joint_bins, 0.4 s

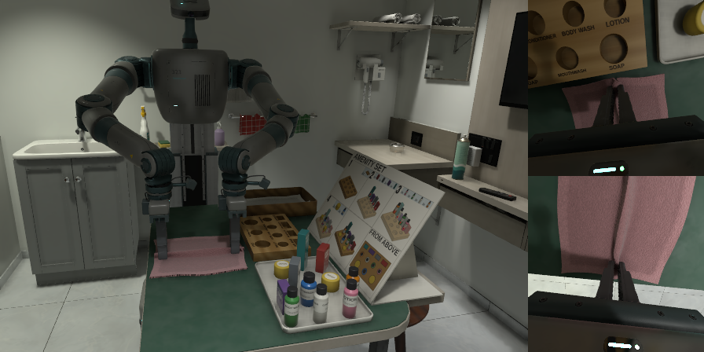R joints 76 13 -96 53 84 -74 -48, 747 -106 17, 0 0 -100, 100 0 0, 9. L joints 70 11 -83 53 -107 81 -48, 745 94 17, -1 0 -100, 100 0 -1, 9. Torso joints 786. Base. Camera 1737 -34 525, -94 20 -28, 20 98 2

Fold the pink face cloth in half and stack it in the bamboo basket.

130 129 129 132 128 126 130 12 130 129 129 131 129 130 129 13 128 128 128 128
